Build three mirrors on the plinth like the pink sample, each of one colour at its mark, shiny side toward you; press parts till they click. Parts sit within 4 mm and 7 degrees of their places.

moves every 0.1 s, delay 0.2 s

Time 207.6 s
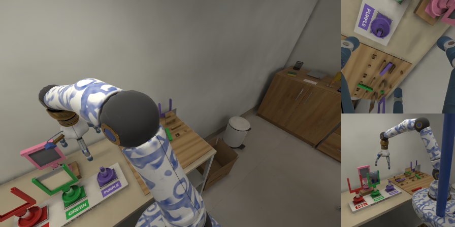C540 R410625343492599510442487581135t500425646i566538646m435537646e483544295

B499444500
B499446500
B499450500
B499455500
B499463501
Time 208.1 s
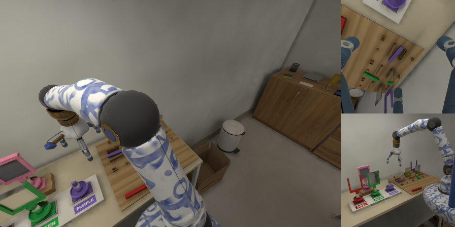C540 R410625343492599510442487581135t500425646i566538646m435537646e483545294

B499472501
B500481500
B500491500
hold
hold
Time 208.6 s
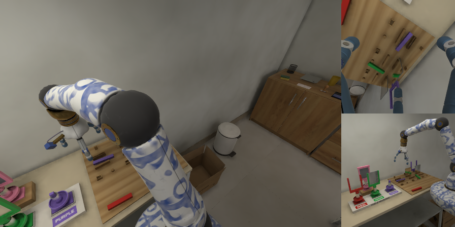C540 R410625343492599510442487581135t500425646i566538646m435537646e482545294

hold
hold
hold
hold
R500500500
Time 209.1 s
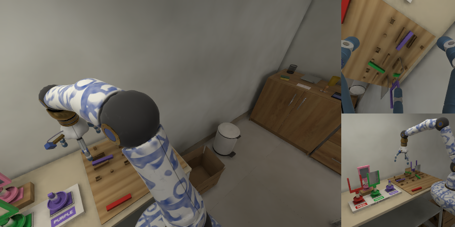C540 R410625343492599510442487581135t500425646i566538646m435537646e483545294

hold
hold
R504501507
R509502516501500501500
R515503526502500501500
R520504533502500501500
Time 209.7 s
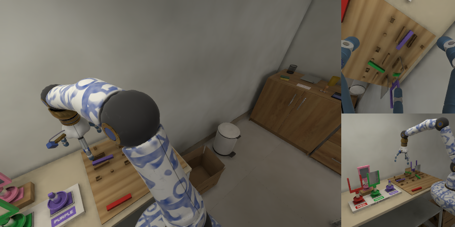C540 R411626345492599510442487581135t500425646i566538646m435537646e483545295

R523505540502500501500
R525506544502500502500
R526507546503500502500
R526507546503501502500
R526507546503501502500
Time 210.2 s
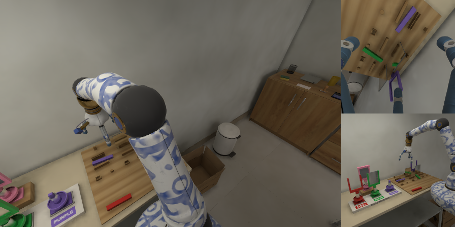C540 R422628366489598514442482580135t500425646i566538646m435538646e486545300

R526508545503500501500
R526508545504500502500
R525509544
R526509545503500502500
R525511545503500502500
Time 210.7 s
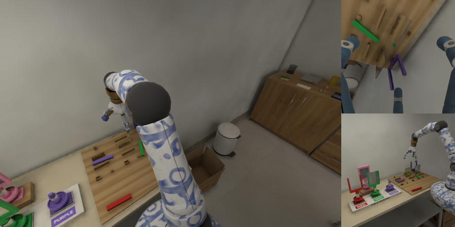C540 R436633391485597519444476579135t500425646i566538646m435538646e488549311

R525513543503501502500
R524515541503501502500
R520517535503500501500
R515517527503500501500
R509516517
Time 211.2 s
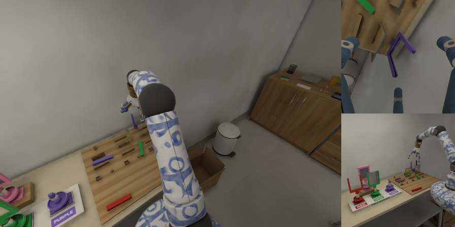C540 R450640414483596522445472578135t500425646i566538646m435538646e491558326

R505513509
R502508503
hold
hold
hold
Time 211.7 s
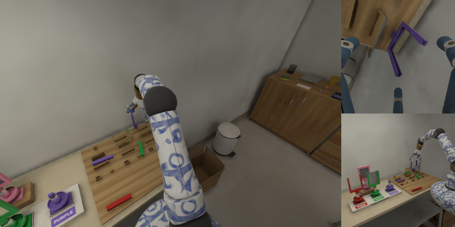C540 R453647421482595524445470578135t500425646i566538646m435538646e492564332

R498506500501500500500
R497512500
R498516500501500500500
R499518500
R500516500
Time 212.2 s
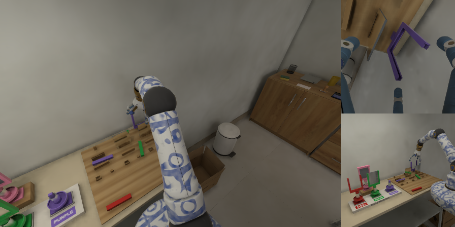C540 R453650421482595525445469577135t500425646i566538646m435538646e492564332

R500511500
R500507500
R500504500
R500502500
hold
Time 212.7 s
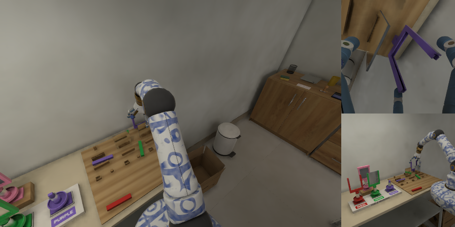C540 R453657421482595526445468577135t500425646i566538646m435538646e491566334

Rt500504500i497498500m503498500
Rt500509500i492496500m505497500
Rt500510500i494497500m505497500
Rt500502500i495498500m505497500
Rt500499500i496498500m505497500
Rt500499500i499500500m501500500
